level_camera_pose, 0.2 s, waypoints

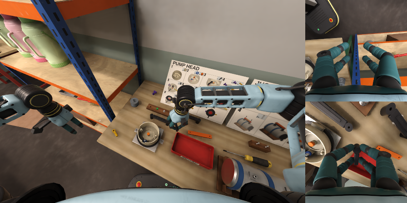R 125 503 254, 1 100 0, 98 -1 21, 10, tips 19 -11 130, 19 15 131, -19 11 131, -19 -11 130. L -386 471 226, 0 100 0, -87 0 48, 32, tips 19 24 131, 19 -24 131, -19 -24 131, -19 24 131. Base. Camera 597, 0 77 64, 100 0 0
R531626313501600500598499521010t500500500i500500500m500500500r500500500 L403618307500600500413500548032t500500500i500500500m500500500r500500500 B500500500

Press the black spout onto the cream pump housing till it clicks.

R515625307500600500600500498000t500516493i500472485m500473484r500526485
